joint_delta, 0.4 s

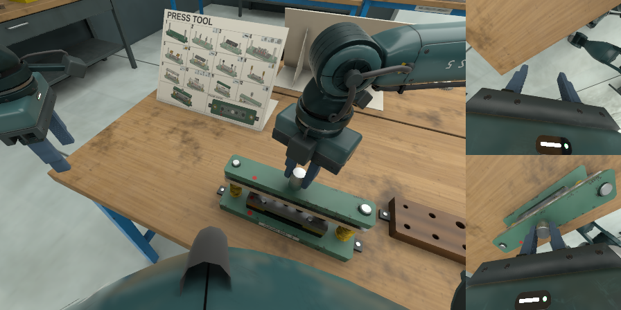R joints 109 46 -101 130 -78 84 130, 331 -144 1010, 0 0 -100, -75 -66 0, 24. L joints 117 62 -107 116 -76 91 -22, 398 272 1042, 0 0 -100, -96 -28 0, 60. Torso joints 399. Base. Head -5 48. Camera 108 -6 1325, 67 -6 -74, -9 -100 0

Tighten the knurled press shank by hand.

R501497499499501503510510 B500500500
